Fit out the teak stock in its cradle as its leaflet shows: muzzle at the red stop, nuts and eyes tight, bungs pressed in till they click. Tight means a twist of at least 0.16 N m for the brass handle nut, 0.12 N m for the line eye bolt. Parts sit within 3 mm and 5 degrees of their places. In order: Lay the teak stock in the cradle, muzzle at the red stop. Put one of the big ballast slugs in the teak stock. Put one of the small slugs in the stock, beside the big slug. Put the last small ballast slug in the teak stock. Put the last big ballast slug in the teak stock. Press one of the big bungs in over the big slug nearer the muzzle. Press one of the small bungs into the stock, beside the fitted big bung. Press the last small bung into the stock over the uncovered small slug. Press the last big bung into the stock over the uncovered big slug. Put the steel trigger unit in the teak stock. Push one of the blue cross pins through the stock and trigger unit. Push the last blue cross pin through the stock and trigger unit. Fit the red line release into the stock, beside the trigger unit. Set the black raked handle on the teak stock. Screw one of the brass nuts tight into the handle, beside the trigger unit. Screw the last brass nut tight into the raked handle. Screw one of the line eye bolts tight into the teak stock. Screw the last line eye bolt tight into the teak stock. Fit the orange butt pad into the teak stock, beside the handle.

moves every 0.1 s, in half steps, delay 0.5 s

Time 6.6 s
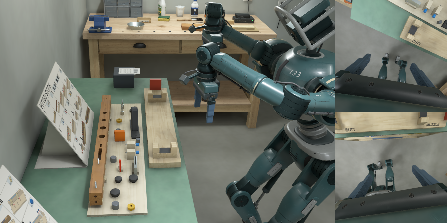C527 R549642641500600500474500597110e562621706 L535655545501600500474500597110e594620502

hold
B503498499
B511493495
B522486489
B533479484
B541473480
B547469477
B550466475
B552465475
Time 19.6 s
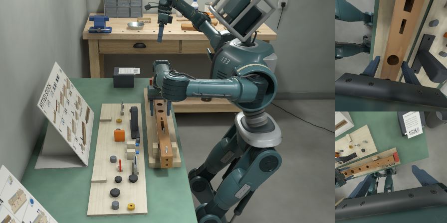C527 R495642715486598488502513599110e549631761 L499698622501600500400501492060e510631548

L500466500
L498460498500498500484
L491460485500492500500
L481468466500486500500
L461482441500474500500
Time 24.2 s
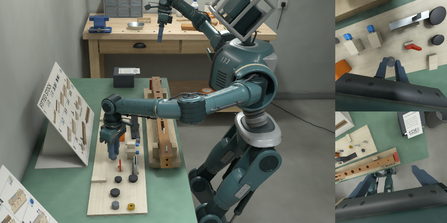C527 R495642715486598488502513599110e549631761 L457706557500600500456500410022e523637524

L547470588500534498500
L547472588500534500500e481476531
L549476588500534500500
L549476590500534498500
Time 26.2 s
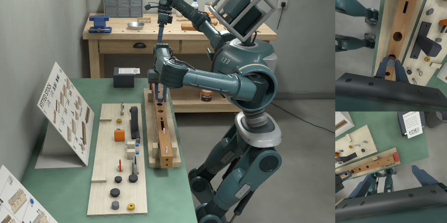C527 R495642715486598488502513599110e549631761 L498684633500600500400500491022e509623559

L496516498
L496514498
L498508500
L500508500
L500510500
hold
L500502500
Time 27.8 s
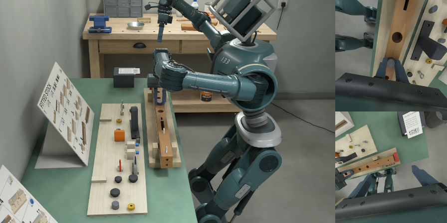C527 R495642715486598488502513599110e549631761 L498690633500600501400500491022e508627558

hold
hold
hold
hold
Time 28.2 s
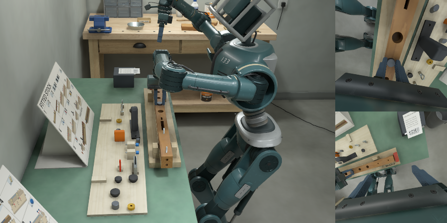C527 R495642715486598488502513599110e549631761 L498690633500600501400500491027e508627558

L500490500
L498480498500500500504
L491474483500494500500
L483476462500486500500
L471486435500478500500
L461498416500472500500
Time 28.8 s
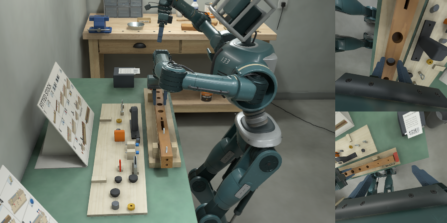C527 R495642715486598488502513599110e549631761 L498690633500600501400500491033e508627558

L455510408500468500500
L455522408500468500500
L457532410500470500500
L459540412498470500500
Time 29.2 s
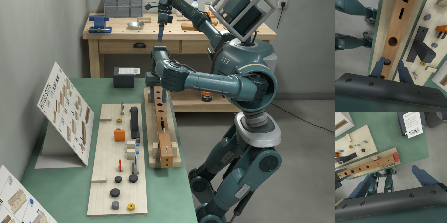C527 R495642715486598488502513599110e549631761 L494685625500600501402500481037e511625551

L462552421498472500500e521518460
L465564433500476500500
L478562456500486500500
L490554477500492500500
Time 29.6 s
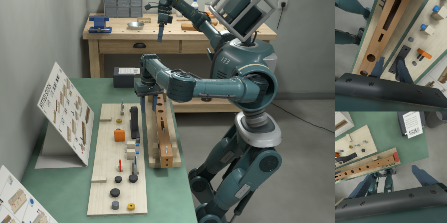C527 R495642715486598488502513599110e549631761 L484690605500600501409500459037e516628536

L497530494
L498510498
hold
hold
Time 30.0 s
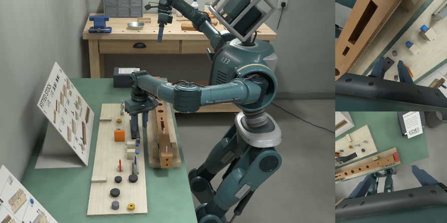C527 R495642715486598488502513599110e549631761 L478701591500600500417500444037e520632530

hold
L500510500
L500520500
L500524500
L500520500
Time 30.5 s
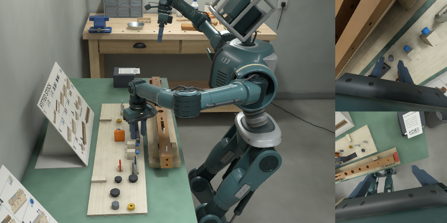C527 R495642715486598488502513599110e549631761 L477706589500600500418500442037e520636529

hold
hold
L500500500500500500463
hold
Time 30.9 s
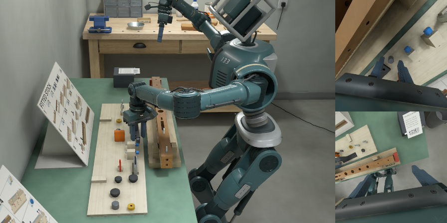C527 R495642715486598488502513599110e549631761 L477710589500600500418500442037e520637529

hold
hold
hold
hold
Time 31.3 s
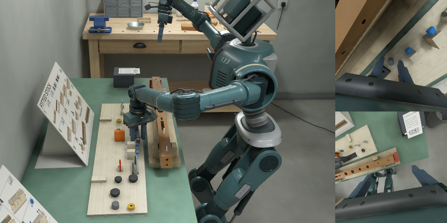C527 R495642715486598488502513599110e549631761 L477711589500600500418500442033e519638529

hold
hold
L500486500
L502472504500502500500
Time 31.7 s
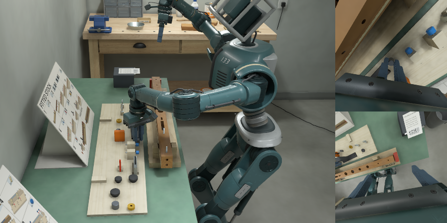C527 R495642715486598488502513599110e549631761 L477711589500600500418500442015e519638529

L506454521500506500500
L513444539498510500500
L521440562498514500500
L526444578500520500500
L529450587500522500500
L531454591500522500500
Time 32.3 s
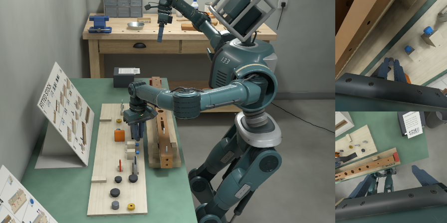C527 R495642715486598488502513599110e549631761 L477705591500600501417500444015e519636530

L530458595500524500500e476470566
L530462595500524500500
L532468595500524500500
L532472597500524500500
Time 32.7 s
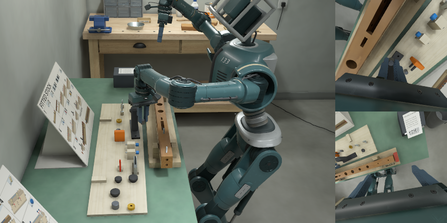C527 R495642715486598488502513599110e549631761 L483693607500600500410500456015e514630539

L532478599500524500500
L530488593502524500500
L522504568502518500500
L513516541500510500500
